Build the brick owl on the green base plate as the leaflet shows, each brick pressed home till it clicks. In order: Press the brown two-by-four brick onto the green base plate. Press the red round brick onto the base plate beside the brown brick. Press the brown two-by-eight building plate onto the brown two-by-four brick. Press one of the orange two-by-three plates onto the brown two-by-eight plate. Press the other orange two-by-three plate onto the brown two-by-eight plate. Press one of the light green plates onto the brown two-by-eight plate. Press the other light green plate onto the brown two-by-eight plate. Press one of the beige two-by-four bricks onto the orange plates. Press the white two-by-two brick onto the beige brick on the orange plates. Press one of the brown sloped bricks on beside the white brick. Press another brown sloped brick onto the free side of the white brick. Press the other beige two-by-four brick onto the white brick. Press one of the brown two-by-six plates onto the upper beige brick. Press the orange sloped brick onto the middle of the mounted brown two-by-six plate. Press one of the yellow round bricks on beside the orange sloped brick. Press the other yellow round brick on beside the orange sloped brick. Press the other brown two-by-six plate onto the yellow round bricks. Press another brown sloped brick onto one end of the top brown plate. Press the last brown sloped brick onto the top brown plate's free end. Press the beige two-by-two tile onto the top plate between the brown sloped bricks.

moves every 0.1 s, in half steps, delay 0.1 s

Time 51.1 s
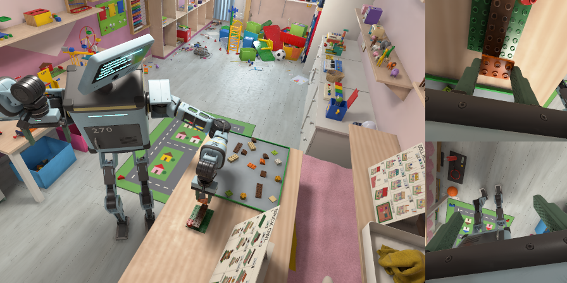C540 R364665430500600500402500478110e298646443 L508751435500600501405500532047e525704512

L491526464
L498520488
L498508497500502500500
L500502500
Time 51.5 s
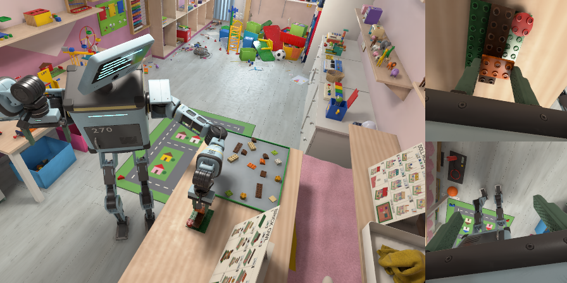C540 R364665430500600500402500478110e298646443 L506755427500600500406500533047e520707503

hold
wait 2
L501500502
hold
hold
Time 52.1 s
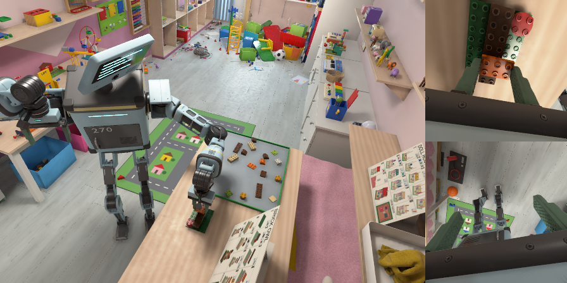C540 R364665430500600500402500478110e297646443 L506755427500600500406500533047e520707503

hold
L503506501
L503512501
L501514502
L500508500
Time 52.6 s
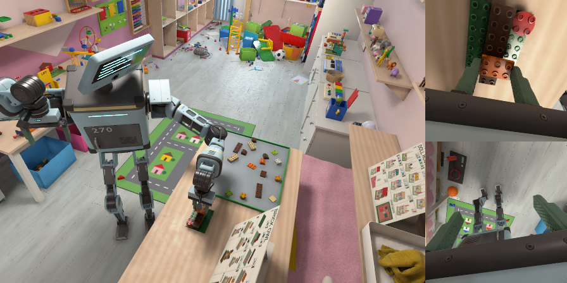C540 R364665430500600500402500478110e297646443 L506757428500600500406500533047e520708503

L500504500
hold
hold
hold
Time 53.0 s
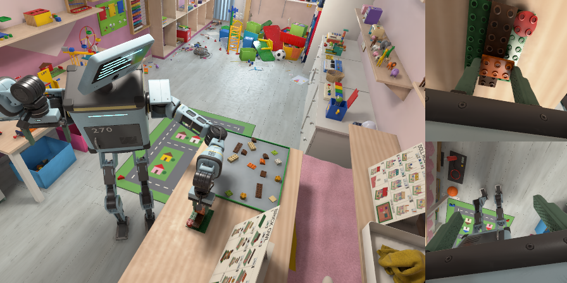C540 R364665430500600500402500478110e297646443 L506758428500600500406500533047e520708503

L499498498
L497500499
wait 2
L500502500
hold
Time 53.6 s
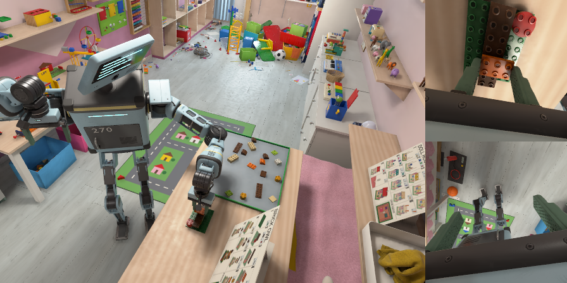C540 R364665430500600500402500478110e297646443 L506758428500600500406500533047e520708503

L501502497
L503502496
L502508499
L501514502
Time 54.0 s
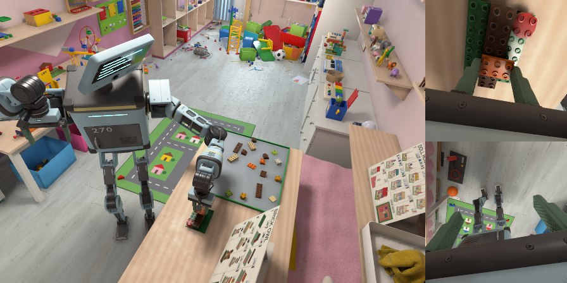C540 R364665430500600500402500478110e298646443 L506758427500600500406500533047e520708503

L499518503
L499522503
L499520503
hold
